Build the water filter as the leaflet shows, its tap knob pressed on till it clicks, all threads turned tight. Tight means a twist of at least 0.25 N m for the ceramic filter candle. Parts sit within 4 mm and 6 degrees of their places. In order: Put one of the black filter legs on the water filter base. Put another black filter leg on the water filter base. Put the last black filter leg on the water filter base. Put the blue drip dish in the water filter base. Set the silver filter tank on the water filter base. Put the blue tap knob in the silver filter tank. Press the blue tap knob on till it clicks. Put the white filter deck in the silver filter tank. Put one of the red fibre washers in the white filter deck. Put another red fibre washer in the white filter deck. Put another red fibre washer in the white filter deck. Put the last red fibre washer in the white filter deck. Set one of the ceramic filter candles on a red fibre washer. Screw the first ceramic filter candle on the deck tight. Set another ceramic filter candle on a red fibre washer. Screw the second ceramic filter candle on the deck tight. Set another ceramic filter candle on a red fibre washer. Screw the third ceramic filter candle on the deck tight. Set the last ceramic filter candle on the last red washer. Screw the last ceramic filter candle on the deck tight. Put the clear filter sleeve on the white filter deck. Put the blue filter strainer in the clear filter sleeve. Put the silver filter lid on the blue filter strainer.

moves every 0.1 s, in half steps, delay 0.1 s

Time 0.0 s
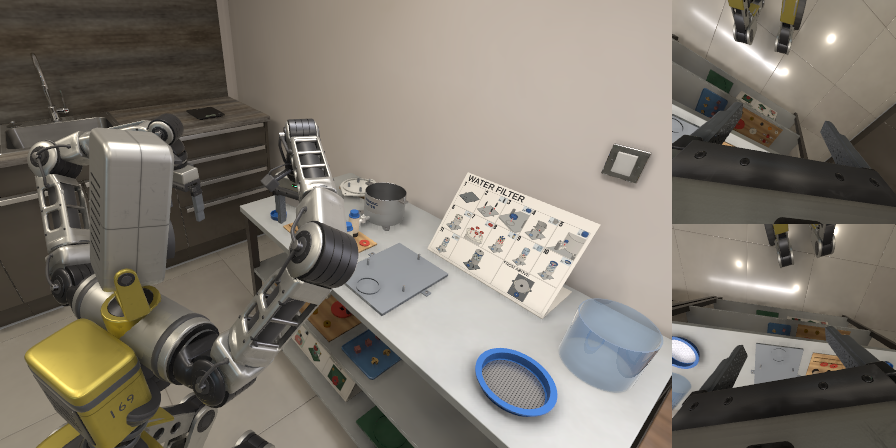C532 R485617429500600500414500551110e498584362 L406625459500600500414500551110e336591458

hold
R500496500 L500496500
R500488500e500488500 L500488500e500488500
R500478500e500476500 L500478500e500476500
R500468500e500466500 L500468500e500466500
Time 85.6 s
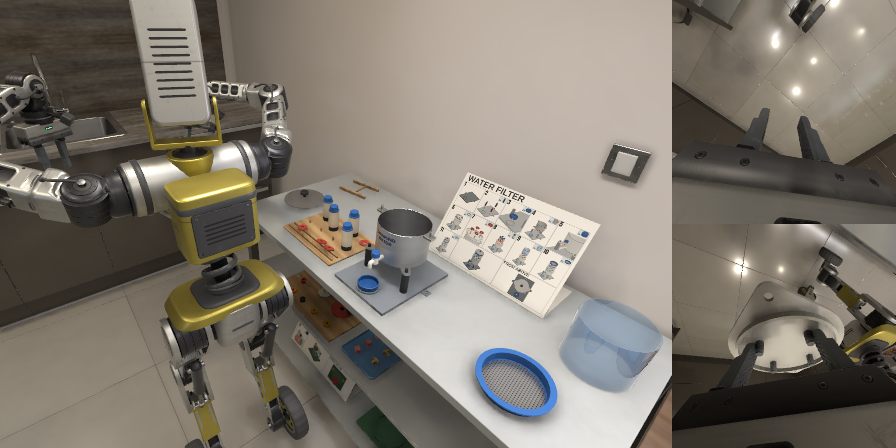C532 R376625567486590459594499465079e451576562 L313609488500600500462500408040e300578421

R386496433499548502500
R386498433499546502500
R392508435499540502500
R404522442501534503500
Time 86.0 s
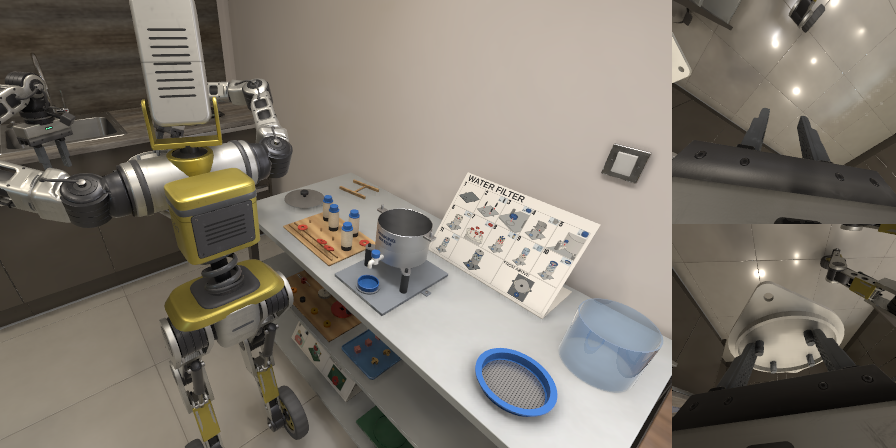C532 R351624552472590467574499433079e438572557 L313609488500600500462500408040e300578421

R431526460501524503500
R465518481
R487508495
R497502501499502502500
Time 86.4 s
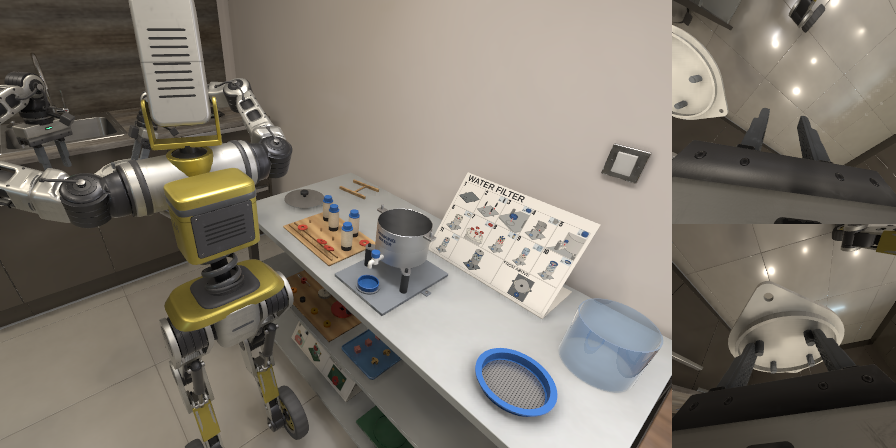C532 R336628542466590473561499421079e427572552 L312609488500600500462500408040e300578421

hold
hold
hold
B497500497
B490500489
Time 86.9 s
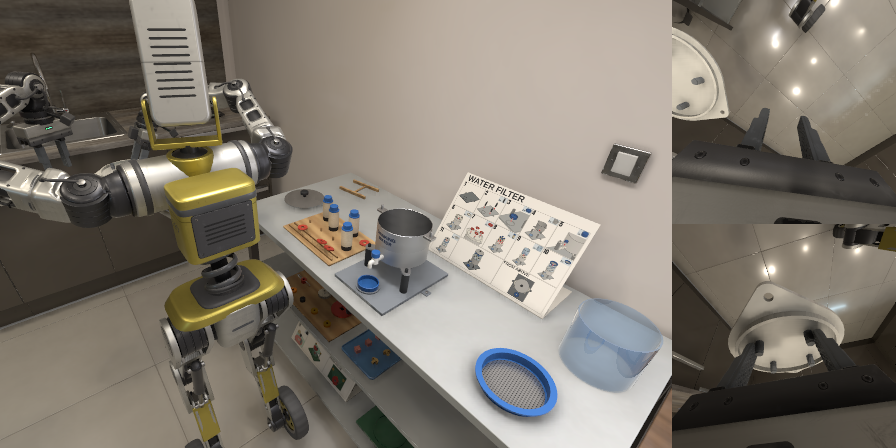C532 R336629542465590473561500420079e426572552 L313609488500600500462500408040e300578421

B481500477
B471501465
L504498500 B461502454
R503498499 B453502445
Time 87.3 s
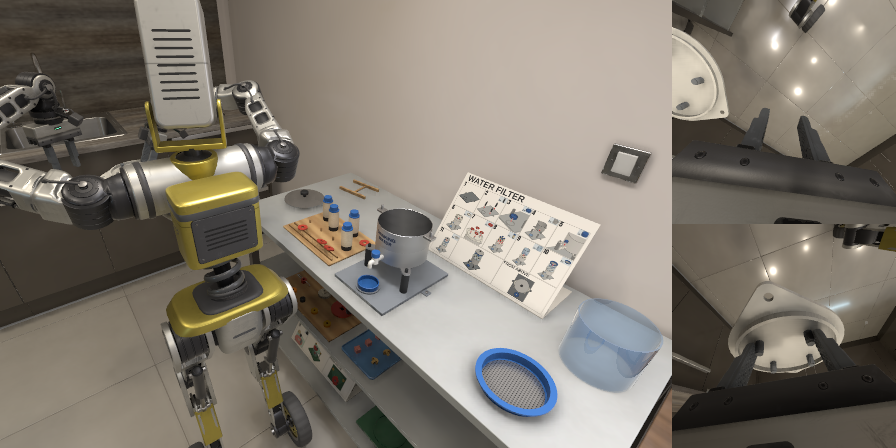C532 R347629542464590475555499417079e438572545 L320610489501600500456500410040e304578423

B447503438
B442504432
R501498498 L500500500 B439504427
R501498498 B437504425
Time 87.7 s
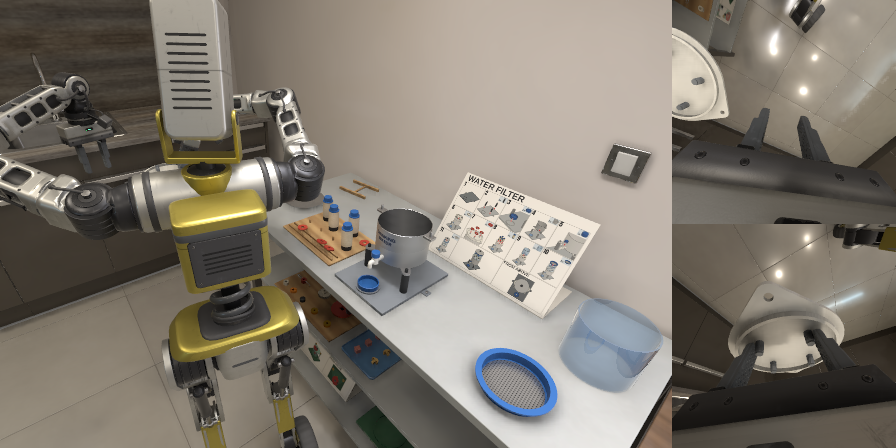C532 R378629535460590483539500408079e468572521 L342609489500600499440500420040e313578427

B437505425
R500498500 B438505427
B441504430
B446503436
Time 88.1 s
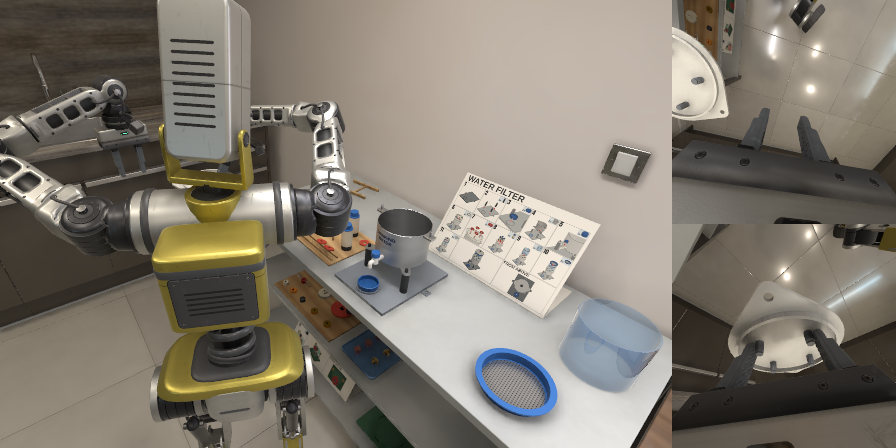C532 R414629519457590493516500401079e499572485 L369609482500600499423500436040e326578429

B453502444
R497500501 B461502453
B469502462
R496500503 L497502501 B478501473
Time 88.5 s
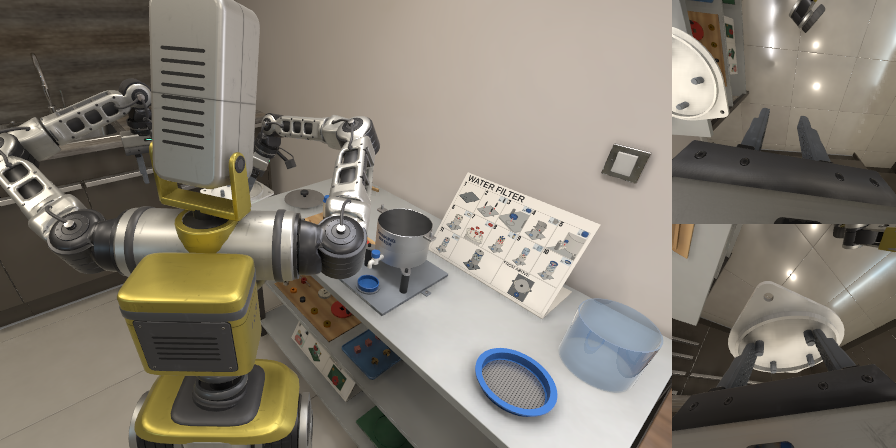C532 R437629503456590500500500400079e516572453 L386609474500600500414500450040e336578428

L497500501 B488500486
R497500501 L497500501 B497500494
B503500492
R499500502 L499502502 B506499483
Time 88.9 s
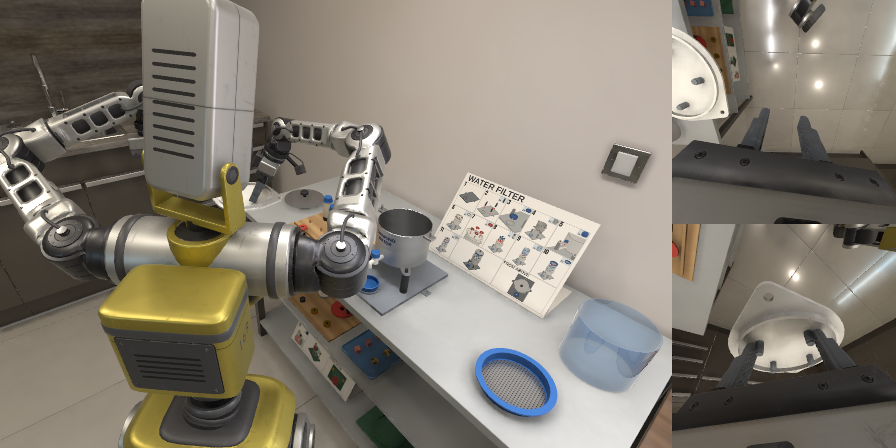C532 R445629495456590503493500400079e520572443 L392609470500600500410500456040e339578428

B508499472
R504500500 L503500502 B510500461
B512500452
L502500501 B513499445
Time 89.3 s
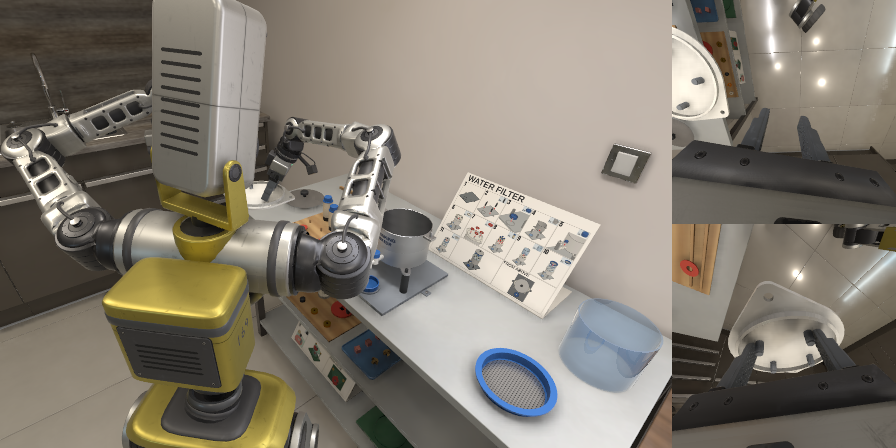C532 R456629499457590507485500401079e526572440 L401609478500600500407500463040e344578440

R502498501 B515499438
R503498499 B517499432
B519499428
B520498425
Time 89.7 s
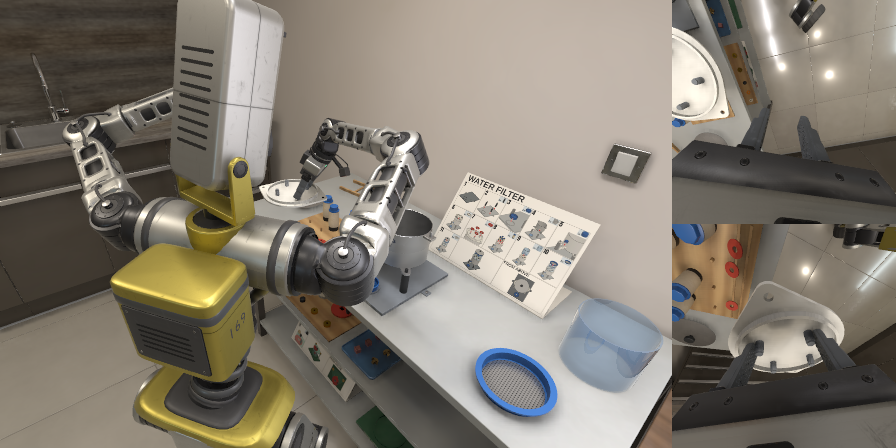C532 R478629501458590513469500405079e540572431 L421609490500600500402500479040e361578465

B520498423
B520499423
B520499423
R500498500 L500500500 B519499425
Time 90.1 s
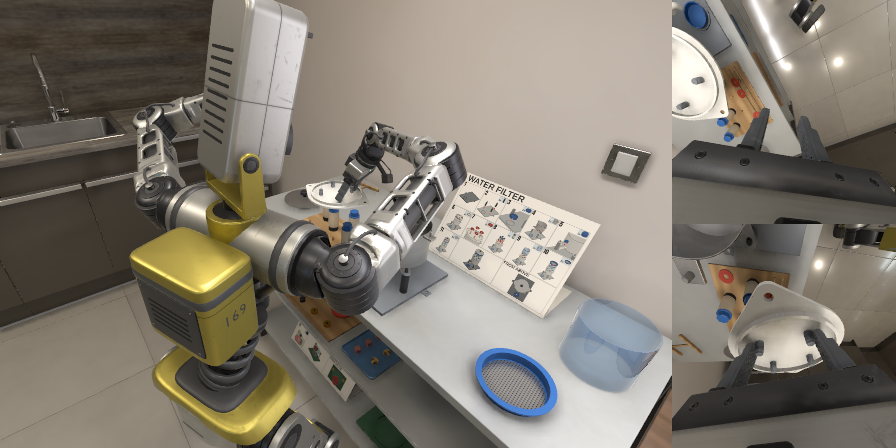C532 R515629499463590524445500416079e554572416 L457609502500600499400500505040e389578492

B518499429
B517499434
B516499440
B514499448
